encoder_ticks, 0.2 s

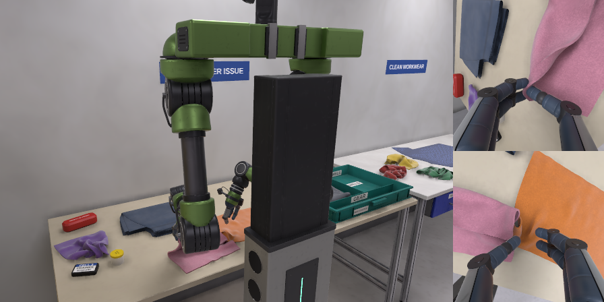R joints -12 -15 111 34 -92 69, 391 -101 109, 30 0 -95, 48 -87 15, 23, tips 0 -21 146, 12 19 147, -12 19 147. L joints -15 -24 115 10 -92 27, 365 146 95, 57 0 -83, -80 -26 -55, 0, tips 0 5 140, 12 -8 144, -12 -8 145. Torso joints 788. Base. Camera -758 596 815, 83 -49 -28, -51 -86 0
1910,1875,3306,2433,1001,2833,23,0,-21,146,12,19,147,-12,19,147,1878,1770,3354,2166,998,2359,0,0,5,140,12,-8,144,-12,-8,145,788,0,0,2048

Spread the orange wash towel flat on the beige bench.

1938,1862,3321,2455,1003,2862,49,0,-34,146,12,32,147,-12,33,147,1844,1710,3369,2145,1077,2358,0,0,-15,127,12,12,134,-12,13,133,788,0,0,2048
